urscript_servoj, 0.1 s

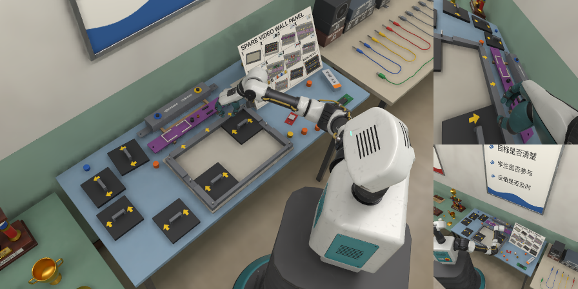R joints 9 50 90 59 -62 -16, 473 -486 97, -1 -1 -100, 97 25 -1, 26, tips 15 26 124, 24 67 125, 7 68 125, -10 40 66, -21 39 59. Torso joints 398. Base. Camera 173 499 1367, 19 -53 -82, -95 -32 -1
servoj([0.1506, 0.8721, 1.5665, 1.0255, -1.0894, -0.2849])
rq_move(186)
set_thumb([0.015, 0.026, 0.124])
set_index([0.024, 0.067, 0.125])
set_middle([0.007, 0.068, 0.125])
set_ring([-0.010, 0.040, 0.066])
set_little([-0.021, 0.039, 0.059])
set_torso([0.398])
set_base([0.000, 0.000, 0.0000])

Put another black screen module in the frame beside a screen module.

servoj([0.3422, 0.8020, 1.3852, 1.1348, -1.2501, -0.6617])
set_thumb([0.015, 0.026, 0.125])
set_index([0.024, 0.067, 0.126])
set_ring([-0.010, 0.040, 0.065])
set_base([0.000, 0.000, -0.0003])
